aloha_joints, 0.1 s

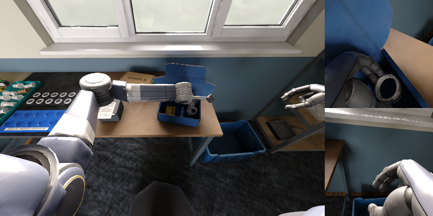R joints 73 65 -42 79 78 -84 8, 521 -443 216, 16 48 -86, 98 -18 9, 29, tips 14 25 124, 24 69 126, 6 69 125, -10 40 66, -22 39 59. L joints 10 83 -96 82 51 -62 76, 548 -74 65, -3 -15 -99, -99 16 1, 43, tips 15 -15 124, 24 -76 125, 6 -70 125, -10 -43 56, -22 -42 51. Torso joints 495. Base. Head 10 50. Camera 110 11 572, 63 11 -77, 17 -99 0
[0.179, 1.454, -1.675, 1.427, 0.897, -1.075, 1.333, 0.44, 0.015, -0.015, 0.124, 0.024, -0.076, 0.125, 0.006, -0.070, 0.125, -0.010, -0.043, 0.056, -0.022, -0.042, 0.051, 1.278, 1.127, -0.729, 1.384, 1.361, -1.463, 0.139, 0.31, 0.014, 0.025, 0.124, 0.024, 0.069, 0.126, 0.006, 0.069, 0.125, -0.010, 0.040, 0.066, -0.022, 0.039, 0.059, 0.495, 0.000, 0.000, 0.000, 0.173, 0.874]

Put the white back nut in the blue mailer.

[0.176, 1.392, -1.704, 1.403, 0.830, -1.036, 1.352, 0.29, 0.016, -0.029, 0.123, 0.023, -0.068, 0.124, 0.006, -0.064, 0.123, -0.010, -0.043, 0.056, -0.022, -0.042, 0.051, 1.279, 1.125, -0.729, 1.384, 1.361, -1.463, 0.138, 0.30, 0.014, 0.024, 0.124, 0.024, 0.069, 0.126, 0.006, 0.069, 0.125, -0.010, 0.041, 0.066, -0.021, 0.039, 0.059, 0.496, 0.000, 0.000, 0.000, 0.171, 0.874]
